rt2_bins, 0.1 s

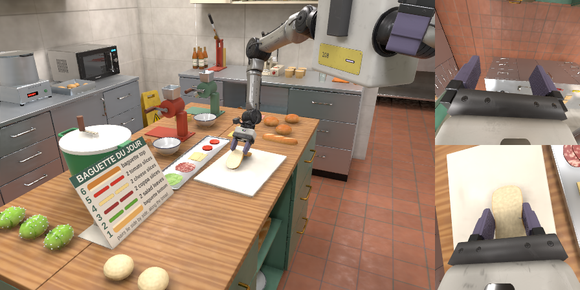R 270 -377 80, 57 48 -67, 65 -76 0, 53. L 374 503 663, 13 -9 -99, -78 -63 -5, 94. Base. Camera 815 902 732, -30 -86 -41, -94 33 -1

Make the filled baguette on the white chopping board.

0 128 128 120 128 128 128 111 128 128 128 128 128 128 0 128 128 128
